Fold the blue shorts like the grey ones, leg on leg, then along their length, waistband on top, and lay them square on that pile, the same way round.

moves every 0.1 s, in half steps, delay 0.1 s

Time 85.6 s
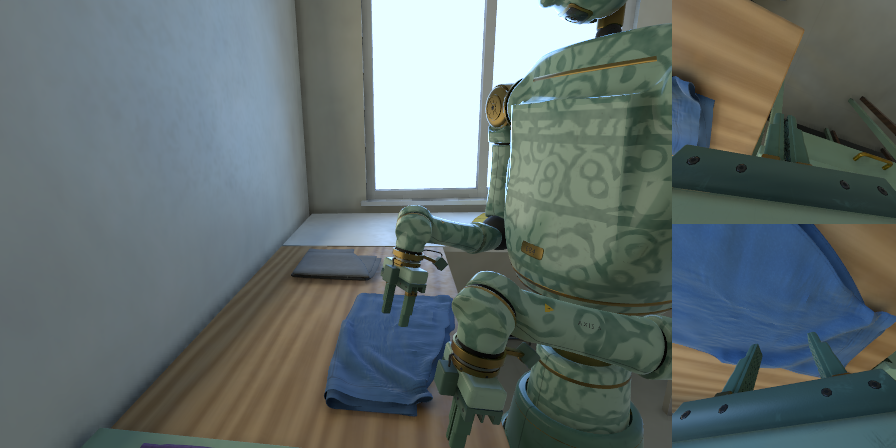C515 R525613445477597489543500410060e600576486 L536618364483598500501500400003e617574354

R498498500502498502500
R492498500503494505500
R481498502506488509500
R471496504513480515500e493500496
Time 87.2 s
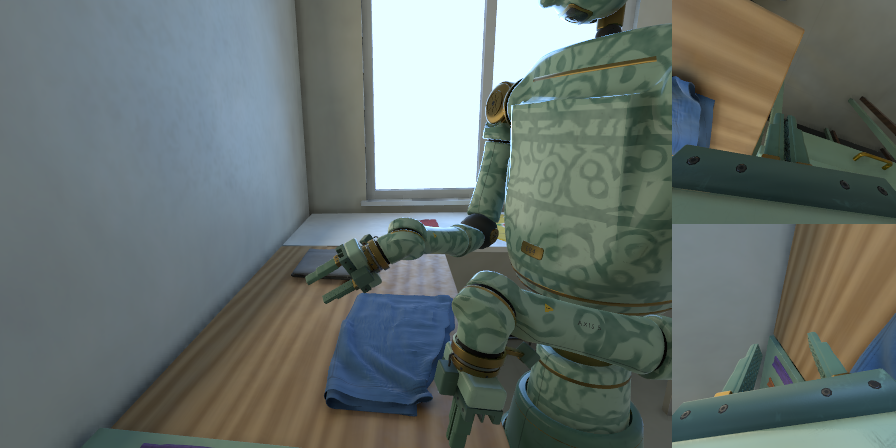C515 R481585433409542497536580547060e586574483 L536618364483598500501500400003e617574354

R470402391611428575500e464488494
R491408379614432579500e462488494
R509408371612438587500e460484494
R525410370607442594500e459482491
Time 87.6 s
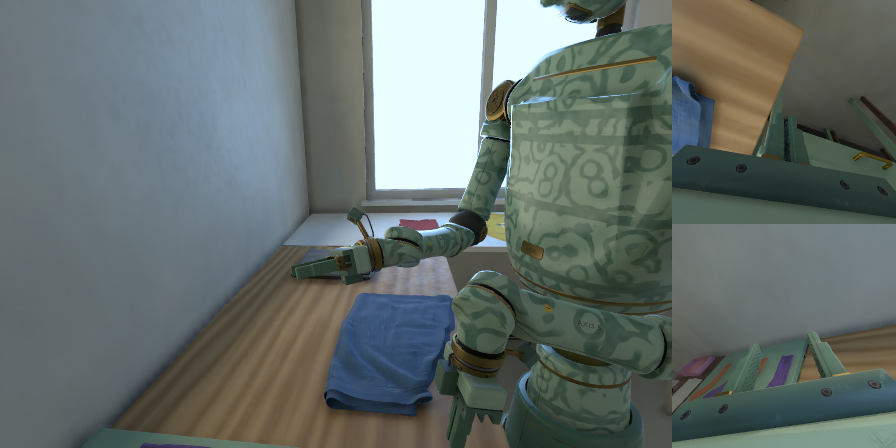C515 R475566409406503466467515593060e578571481 L536618364483598500501500400003e617574354

R541416376598446598500e459480491
R558430381594448606500e459480491
R571450388591450611500e459478491
R580474400587450612500e461476490
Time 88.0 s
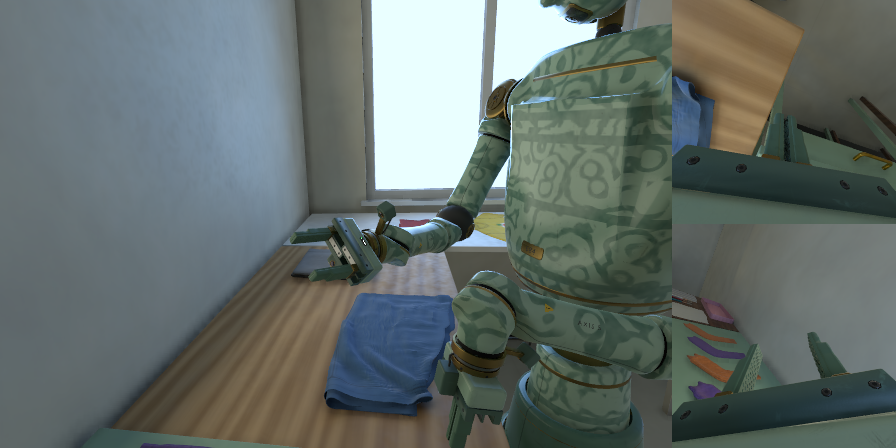C515 R486549380439482423467417545060e567566478 L536618364483598500501500400003e617574354

R587494416581450617500e461474490
R588524433579450621500e461472492
R581542454571446619500e461470492
R571558474565444616500e461468490
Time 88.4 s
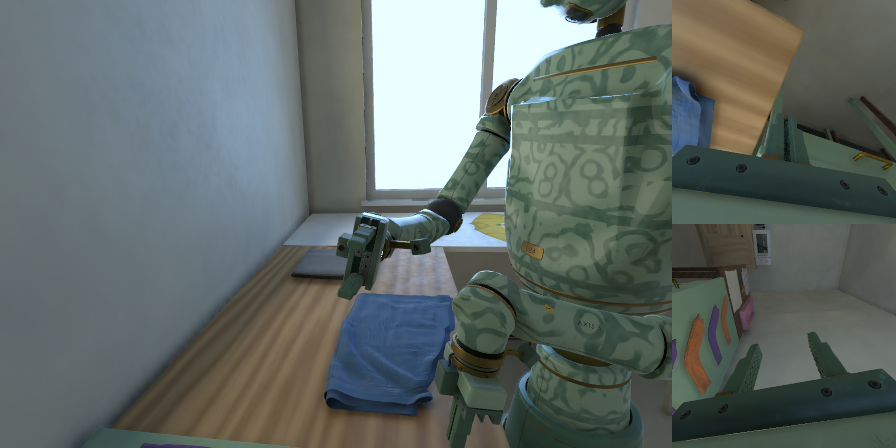C515 R502551366478496403535406496060e561562477 L536618364483598500501500400003e617574354

R559570494562440611500e463468490
R544576513559436609500e463468490
R527580534556432602500e465468491
R512576550551432595500e469466491
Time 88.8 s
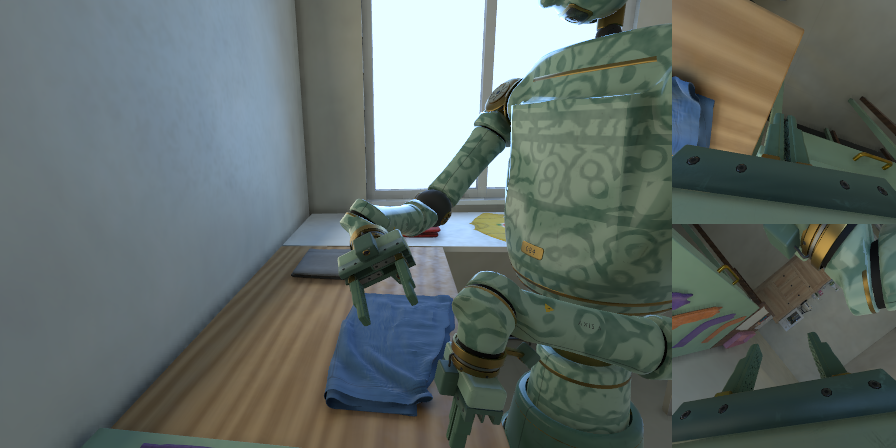C515 R513567366509537407594466496060e553556475 L536618364483598500501500400003e617574354

R497570563550430584500e471466492
R487560573549430576500e473468490
R478550577548432565500e475472491
R468538581545436557500e477472491
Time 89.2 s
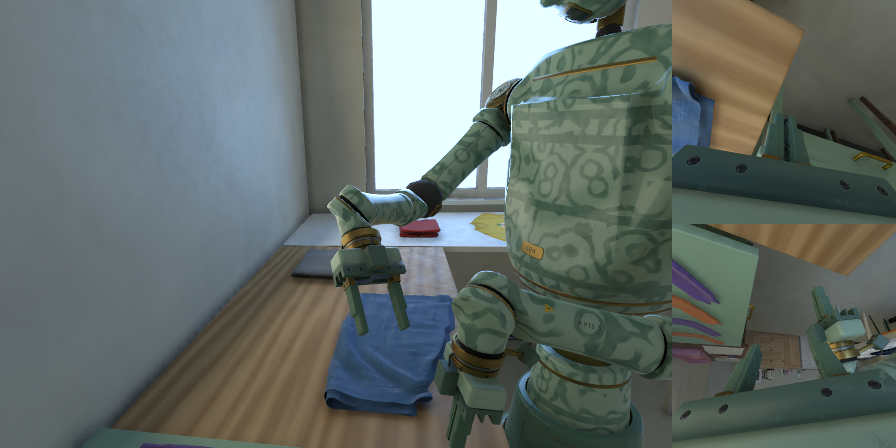C515 R511581380516575436588518543060e548549473 L536618364483598500501500400003e617574354

R463526580545438548500e481472492
R461516580542442542500e483474492
R462508574540448533500e485478493
R461500567537454528500e487480495
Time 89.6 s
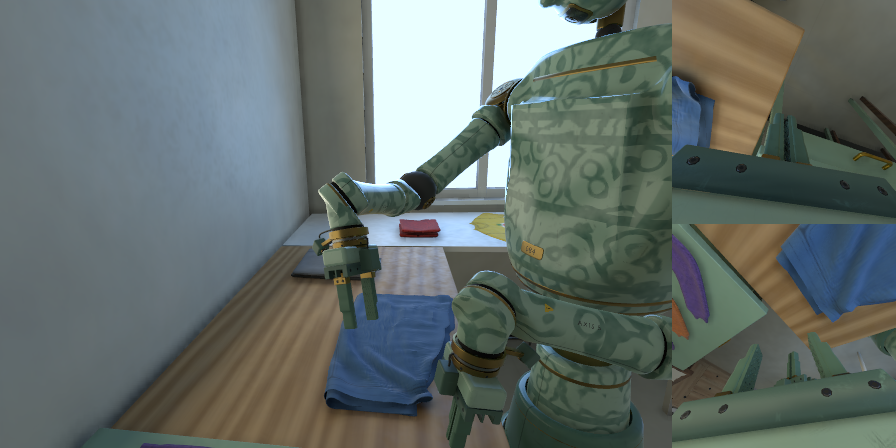C515 R502586400506596473547521586060e543543472 L536618364483598500501500400003e617574354

R465496558532460521500e489482496
R471492549527468516500e493484496
R475490540524474513500e495488497
R481492531518480510500e497492497
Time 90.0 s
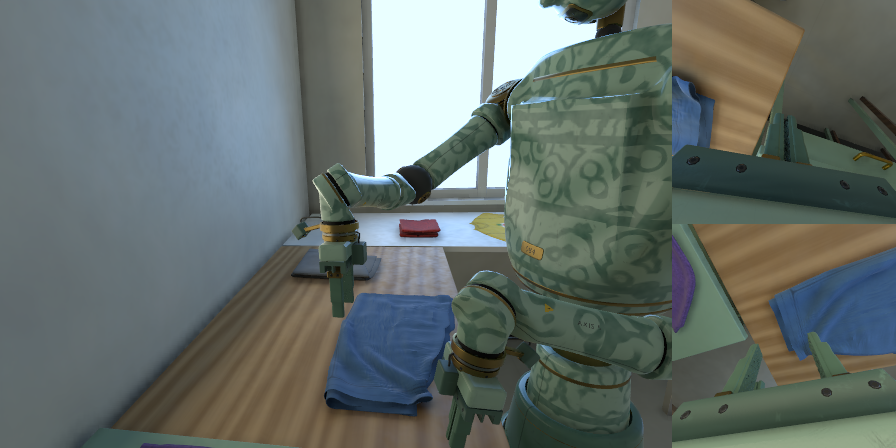C515 R496585410498600493524507597060e541540471 L536618364483598500501500400003e617574354

R487494522513486507500
R494494511
R499498504502498500500
hold
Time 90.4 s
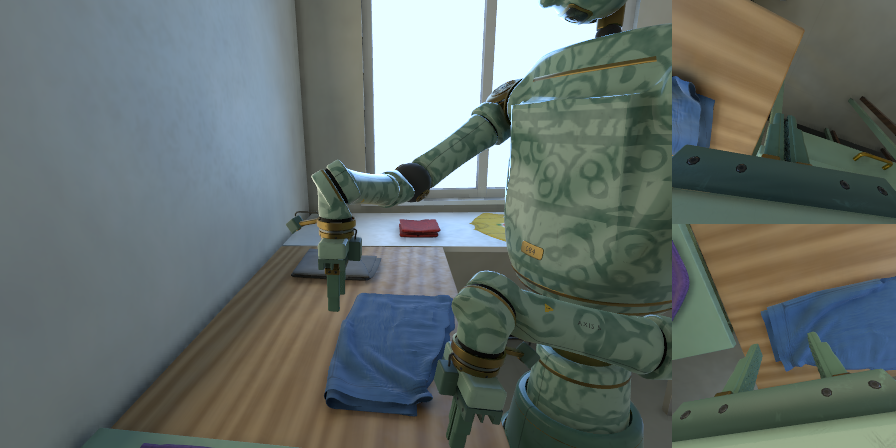C515 R494584414495600500516500599060e540539471 L536618364483598500501500400003e617574354

hold
R500498500
L497496503
L482480517501502504500e485496493
L461454539504504511500e467490481
L444430562505508517500e449482473
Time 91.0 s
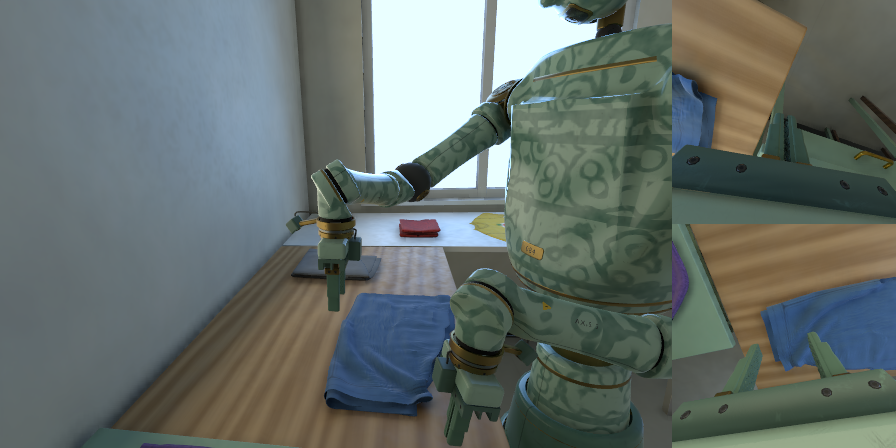C515 R494584414495600501515500599060e540539471 L535616366481598501500501400003e615574354

L440412581506510520500e432472465
L451404594506512520500e421462457
L472408594505514515500e420452454
L493422582502512511500e422444453
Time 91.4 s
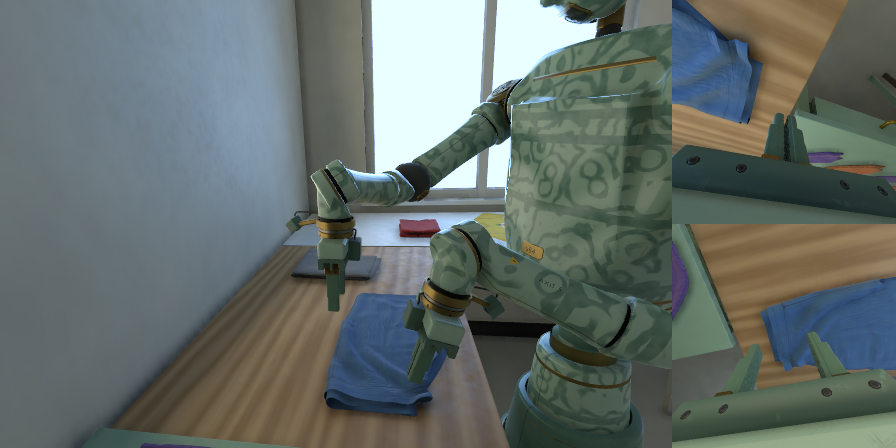C515 R493584414495600501515500599060e540538471 L523599382469595506493504400003e602568347

L511438564501510506500e428440454
L524460542498508502500e442442457
L528476524497506497500e454448466
L522486511497502497500e468460477
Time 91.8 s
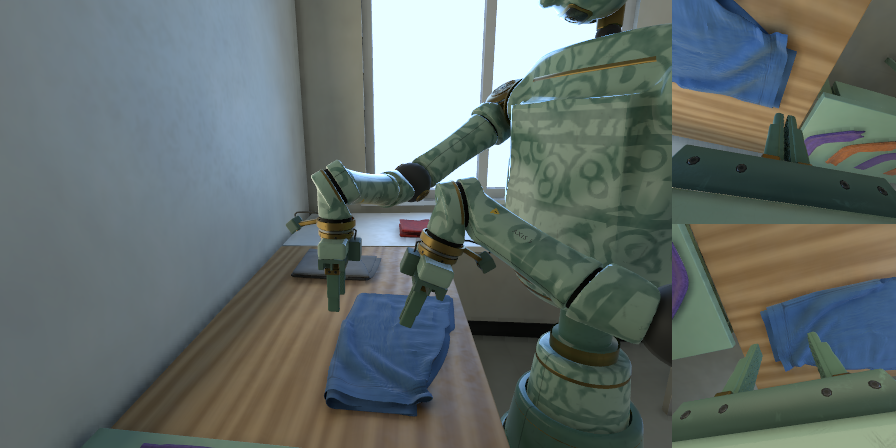C515 R494584414495600501515500599060e540539471 L525586396464593507486502401003e587556337

L515492505497500497500e481476486
L508498502498500498500
hold
hold
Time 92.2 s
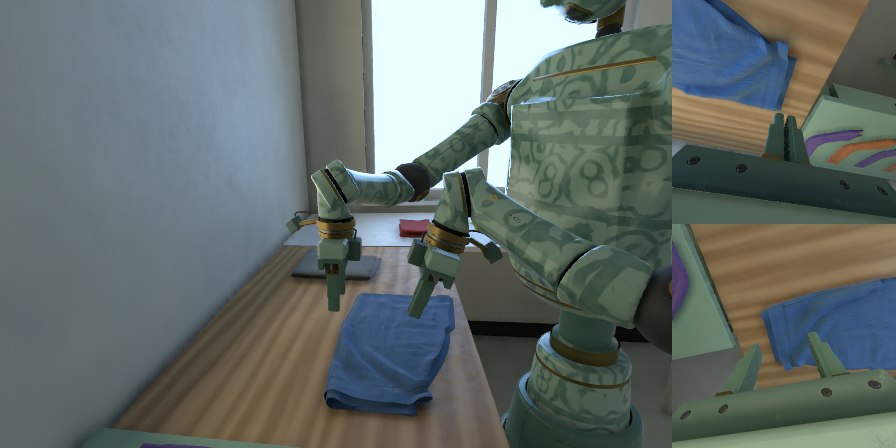C515 R494584414495600501515500599060e540539471 L528584397466594505485500401003e582551334

hold
R502504500 L500502500
R502516500e498516502 L500514500e493506492
R500532500e493532503 L500532500e486518489
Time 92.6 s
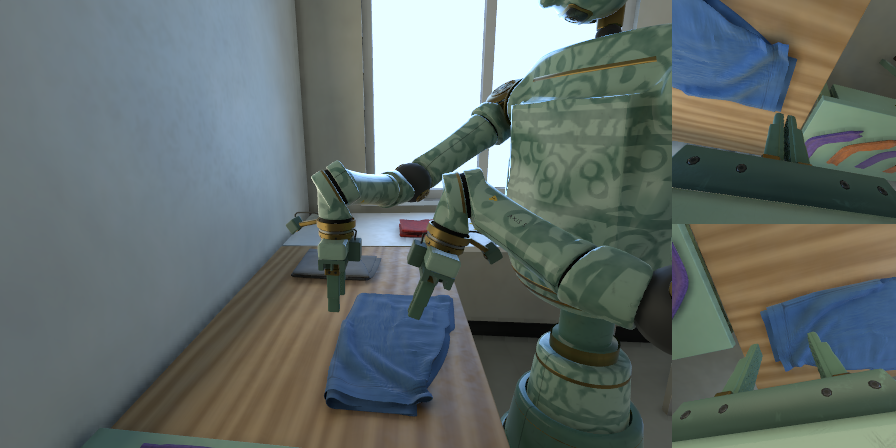C515 R494585414495600501515500599060e540540471 L528585397466594505485500401003e582551333

R500546500e491544504 L500546500e486532489
R500554500e493546505 L500554500e490536490
R500548500e491544504 L502548500e491536492
R502540500e489542506 L502538500e489536494
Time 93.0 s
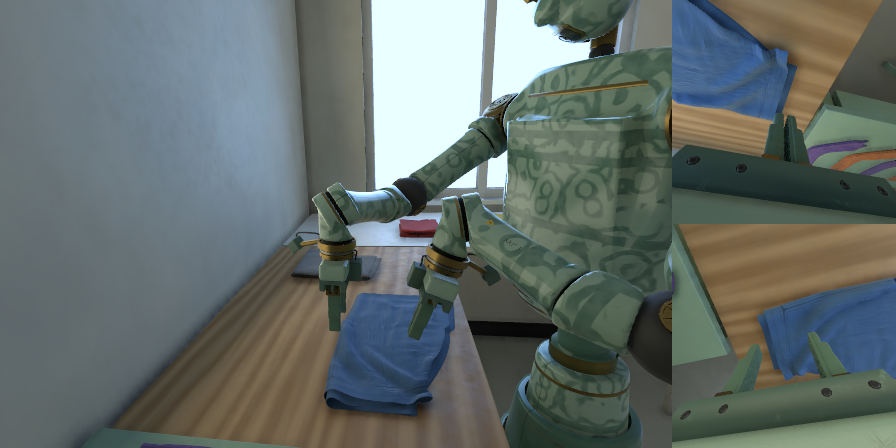C515 R494595414495600501516500599060e539547472 L528595397467594505485500401003e580557332

R502536500e489542506 L500536502e487534493
R500538502e489542506 L500540500e487534493
R500538502e486540507 L500540500e487534493
R502536500e484536509 L502536500e485534493
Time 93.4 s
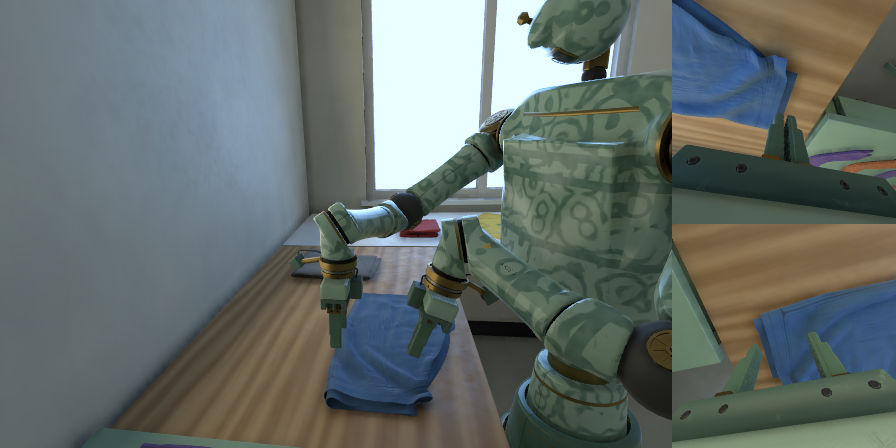C515 R493604414495600501515500599060e537556473 L528604397466594505485500401003e578564330

R502526500e479532510 L502526500e481528492
Re484514509 Le483510492
R500500500 L500500500
hold
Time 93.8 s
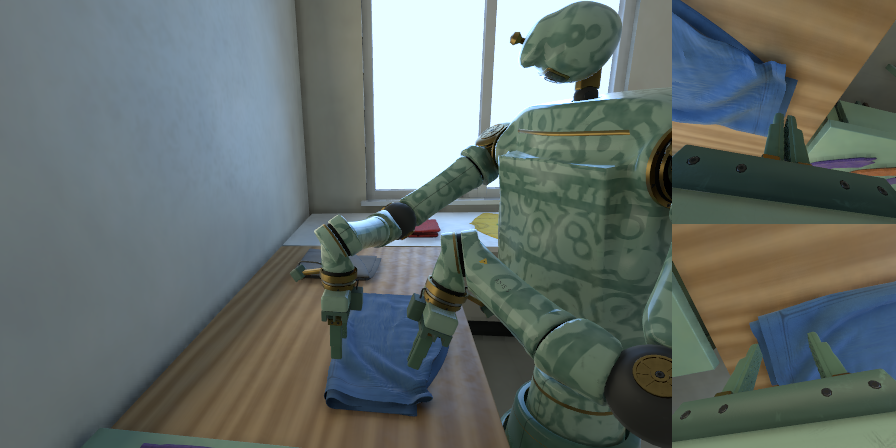C515 R493608414495600501515500599060e533562476 L528608397466594505485500401003e574569328

hold
hold
R502512492502500498496 L502512502502500500518
R504522482 L505520503502500500536
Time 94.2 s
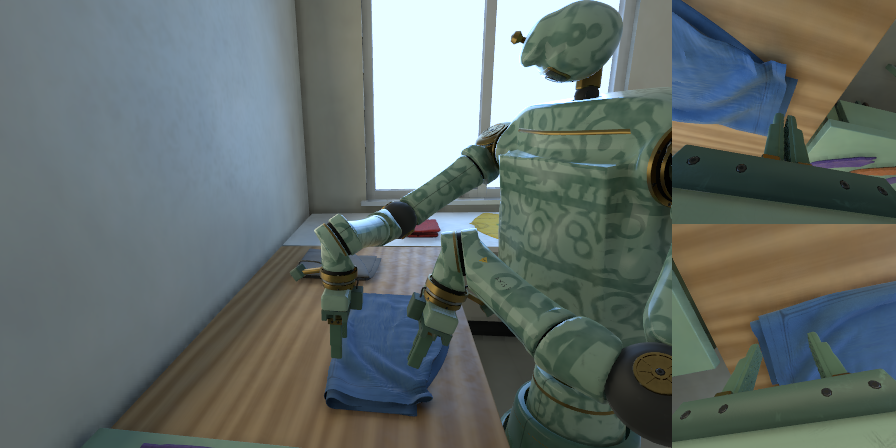C515 R494609413495600501516500599058e533562475 L528609397466594505485500401020e574570329

R505526477 L505524503
R505524477502500498500 L505524503502500500517
R504524480 L505524505504502499500
R503524478502500500500 L505524503
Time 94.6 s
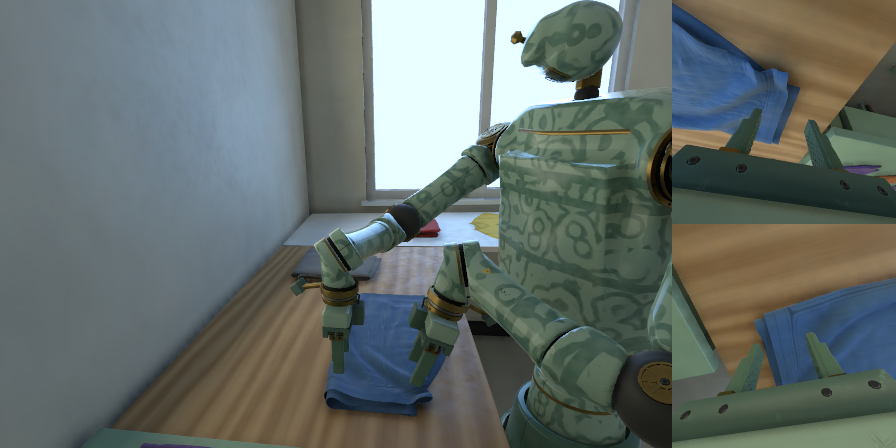C515 R494614409497600503515498599056e535563470 L529614398466594507485502401056e576572329

R505526478502500498500 L505524503502500500500
R504526480 L505524503502500500500
R502524488 L502524502
R501524494 L502526500
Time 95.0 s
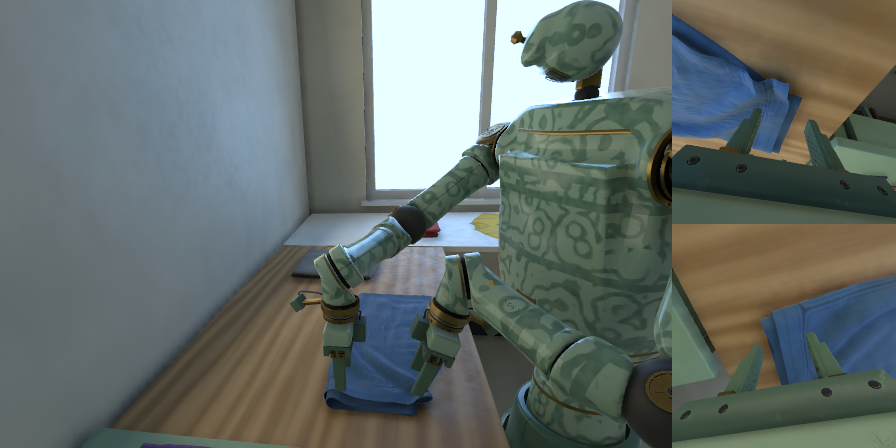C515 R495619405498600504515496599056e536562463 L530619399467594509484503401056e579574329

R500526500 L502526502
R502526500 L502524500
R502524500 L500524500
R502524500 L500526500
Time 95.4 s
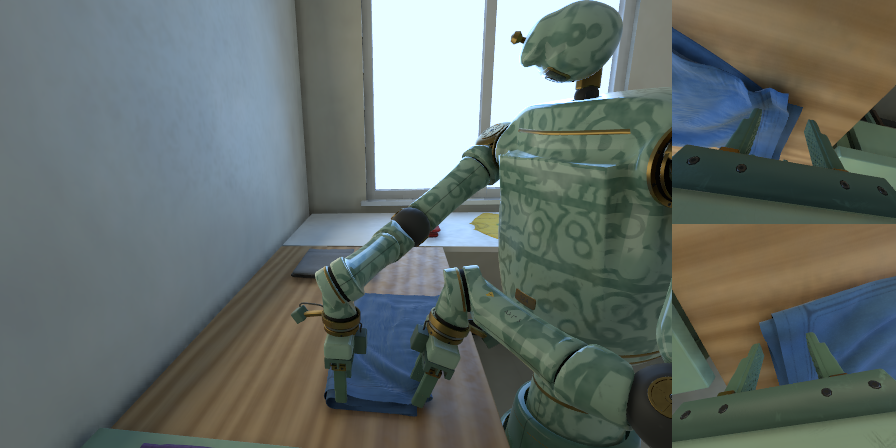C515 R495625404497600504515496599056e538563461 L530624399467594509484503401056e581576330

R500524500 L502526500
R500524500 L502522500
L500514500
R502504500
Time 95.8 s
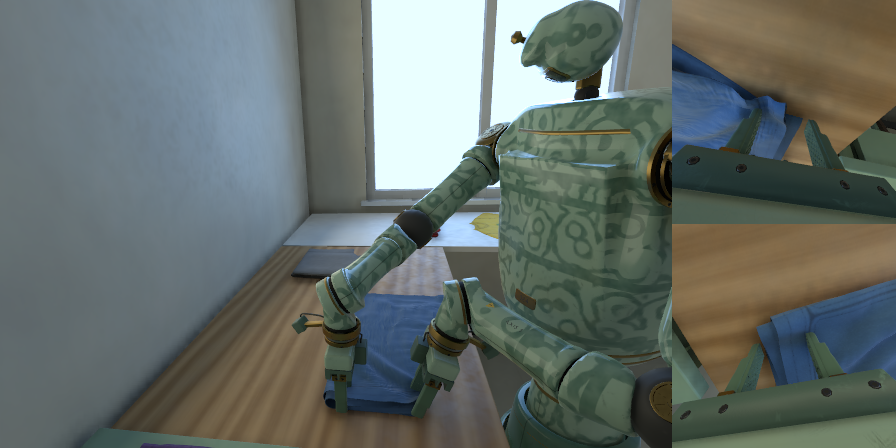C515 R495630404497600504515496599056e539564460 L530630399467594509484503401056e582578330

hold
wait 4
R502502500 L502500500
L500502500
R500502500
